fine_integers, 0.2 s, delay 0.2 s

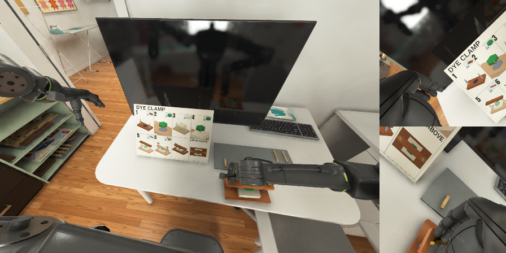R 380 -123 106, -22 0 -98, 98 1 -22, 12, tips 13 27 104, 18 51 105, 3 52 105, -10 52 102, -23 54 92. L 404 402 382, 0 0 -100, -100 0 0, 81, tips 13 10 103, 18 -89 104, 3 -90 105, -11 -90 102, -24 -88 86. Base. Camera 133 16 663, 68 12 -72, 17 -99 0
37988,-12276,10552,-20888,-21171,2332,1228,1297,2687,10427,1762,5146,10497,334,5203,10546,-1036,5217,10216,-2277,5352,9157,40381,40222,38166,22188,-22187,-8,8060,1261,1035,10330,1774,-8904,10425,335,-8954,10525,-1056,-9012,10210,-2368,-8787,8574,0,0,0

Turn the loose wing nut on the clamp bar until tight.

36960,-12882,12902,-8995,-29262,3243,1177,1310,2750,10411,1761,5085,10474,338,5049,10485,-1028,5153,10166,-2275,5357,9155,40241,40142,38244,22187,-22189,-3,8060,1261,1035,10330,1774,-8904,10425,335,-8954,10525,-1056,-9012,10210,-2368,-8787,8574,-18,4,5
